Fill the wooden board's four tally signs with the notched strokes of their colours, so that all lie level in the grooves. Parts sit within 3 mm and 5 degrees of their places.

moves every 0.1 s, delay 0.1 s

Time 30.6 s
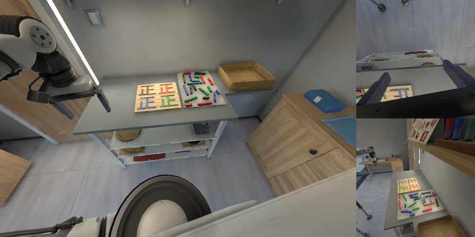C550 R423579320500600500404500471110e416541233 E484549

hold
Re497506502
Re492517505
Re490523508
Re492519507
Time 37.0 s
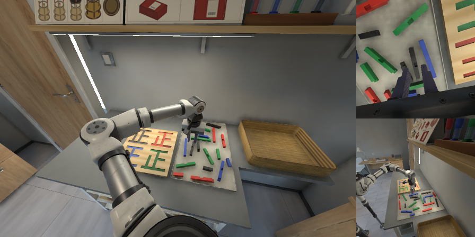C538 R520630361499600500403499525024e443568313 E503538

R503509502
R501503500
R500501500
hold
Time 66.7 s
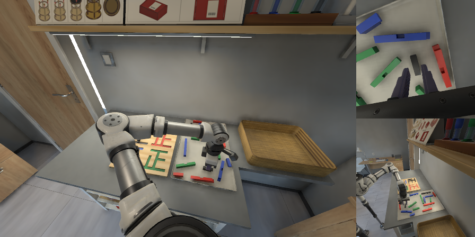C538 R539642331500600500473500404024e451566318 E503538

R501510499500499500500
R501514500
R500514500
R500511500
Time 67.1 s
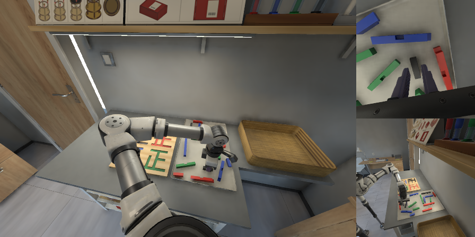C538 R539645331500600500474500404024e451569319 E503538

hold
R500501500
R500500500500500500476
hold
hold
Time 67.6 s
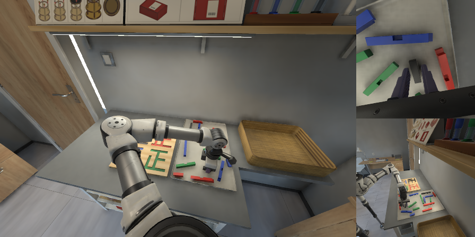C538 R539648331500600500474500404024e452570320 E503538

hold
hold
hold
hold
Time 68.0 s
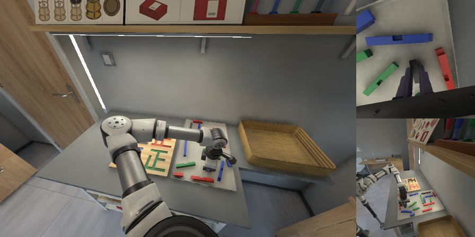C538 R539648331500600500474500404013e452570320 E503538

hold
R500496500
R500490500
R497483501500498500500
R493480504500494500500
R485481509500484500500
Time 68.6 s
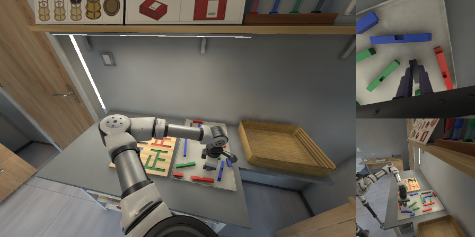C538 R539645331500600500474500403013e451568319 E503538

R475484515500474500500
R464490522500464500500
R456496527500457500500
R452499530500453500500
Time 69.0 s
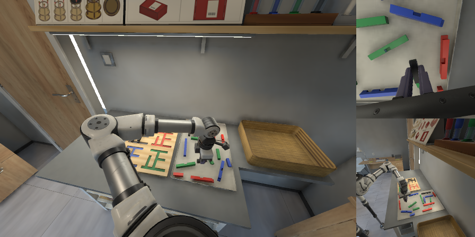C538 R528638337500600500511500401013e443564312 E503538

R451500531500451500500
R451500530500450500500
R450500530500450500500
R450499530501451500500
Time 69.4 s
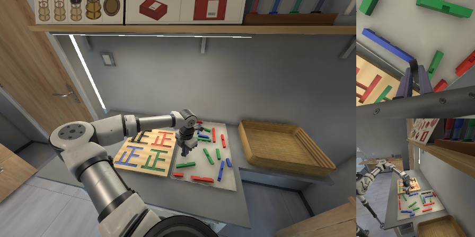C538 R507637350500600500574500433013e434562301 E503538

R451499530501451500500
R451500530500451500500
R451500531500451500500e495501493
R451500531500450500500e497503497
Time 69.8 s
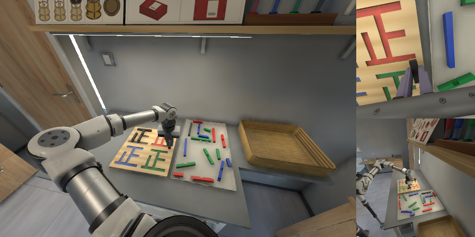C538 R486637362500600500600500500013e429561294 E503538

R451500530500450500500
R451500530500451501500
R452500530501452501500
R456501528501455500500
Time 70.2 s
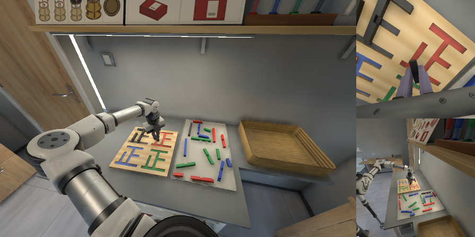C538 R464638375500600499573500568013e429562294 E503538

R461503524500460500500
R472504518500471500500
R482505511500482501500
R492506505501491501500
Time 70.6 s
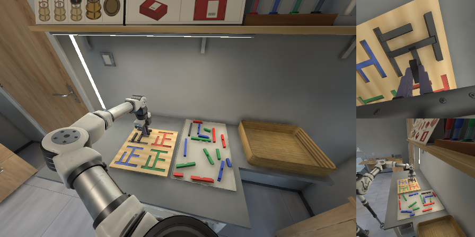C538 R447639385501600500524500597013e431564298 E503538

R497506502
R499505500
R500503500
hold
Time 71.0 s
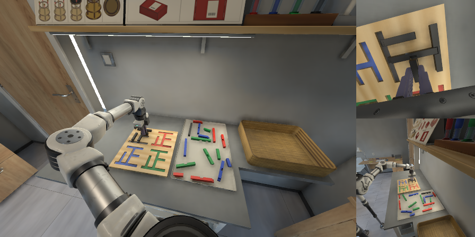C538 R445641386500600500516500599013e431565299 E503538

hold
hold
R501501500499500499500
R501502500499500497500
R500503500499500497500
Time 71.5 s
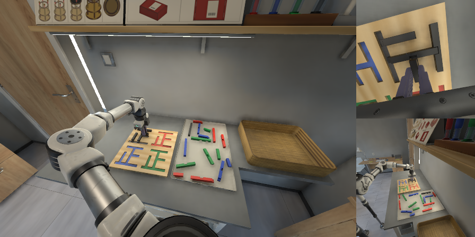C538 R445641386500600500516500599013e432566299 E503538

R499504500
R500505500
R500506500
R499506500
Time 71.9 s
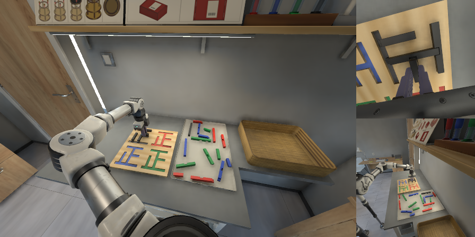C538 R445643386503600499516501599013e431567299 E503538

R499504501
R500503501
R500503500
R500504499
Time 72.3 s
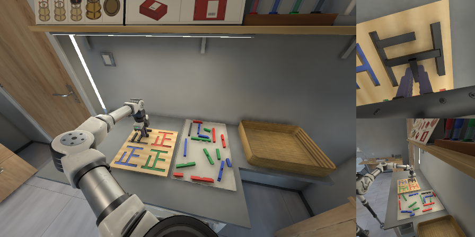C538 R445645387503600499516501599013e431568300 E503538

R500505500
R500504500
hold
hold
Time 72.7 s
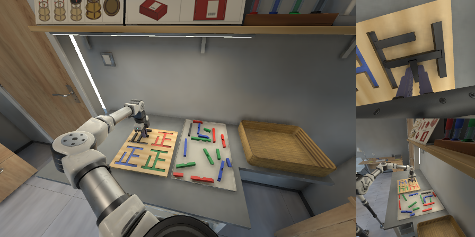C538 R445647387503600499516500599013e431569300 E503538

R500500500500500500511
hold
hold
hold
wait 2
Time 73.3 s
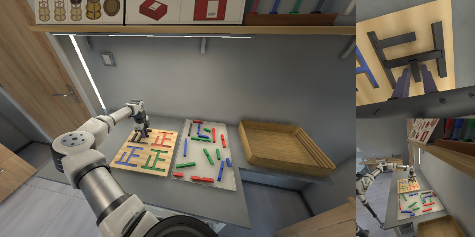C538 R445647386503600499516500599024e431569300 E503538

R500499500
R500495500
R502491500500501500500
R505487501500503500500
R514486504500508500500
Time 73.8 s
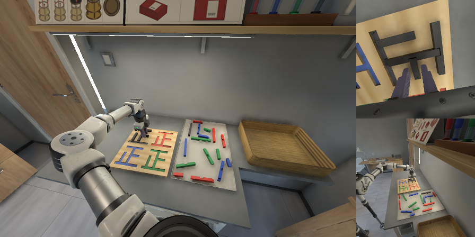C538 R445644386503600499517500599024e431568300 E503538

R528487509500516500500
R543492513500526501500
R556496517500534501500
R565499519501538501500
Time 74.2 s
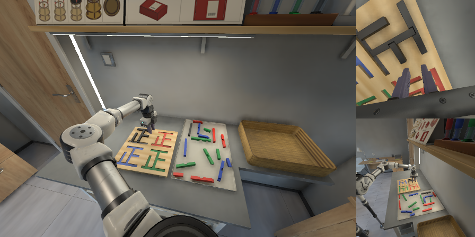C538 R459640391502600498545501589024e436566304 E503538

R568500520501540501500
R568500520501541500500
R569500521501541500500
R568500521501540500500
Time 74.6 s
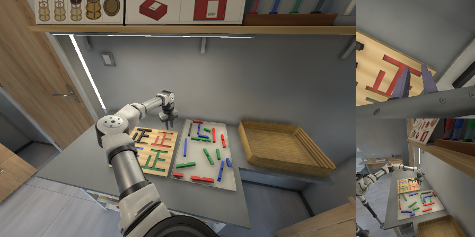C538 R488639400500600499588500548024e450568318 E503538

R567501520501540500500
R559502517501536500500
R548503514501529500500
R533504510501520500500
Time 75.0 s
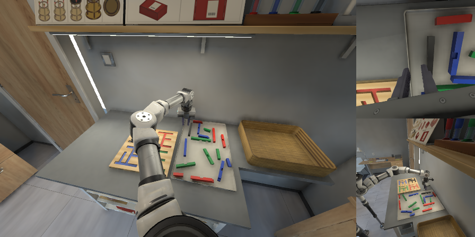C538 R515640409500600500600500494024e470572329 E503538

R519505505500511500500
R507504502500504500500
R502502501
R500501501
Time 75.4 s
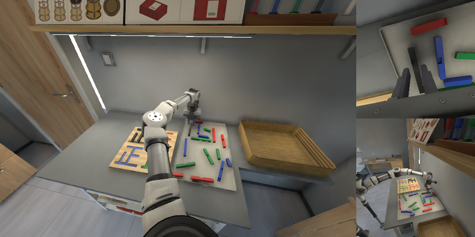C538 R522642411499600500598500480024e479574333 E503538

hold
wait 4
R499500500
hold
hold
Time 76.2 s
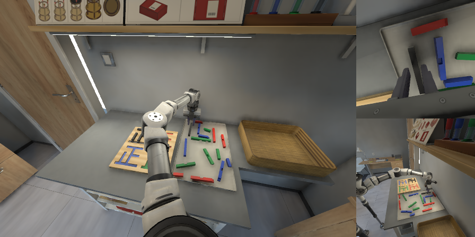C538 R522642411500600500598500480024e479574333 E503538

hold
R500506500500501500500
R500513500
R500516500
R500515500500500500476
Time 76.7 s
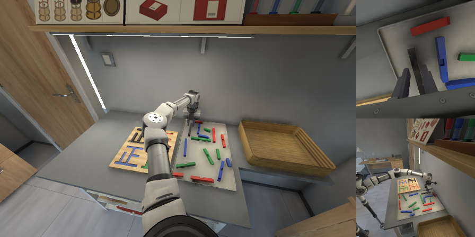C538 R522645411500600500598500479024e479576333 E503538

R499509500
R500504500
R500501500
hold
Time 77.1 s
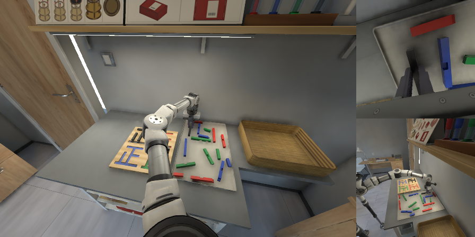C538 R522649411500600500598500479013e479578333 E503538

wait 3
R500495500
R500490500
R497483499500499500500
R492479496500496500500
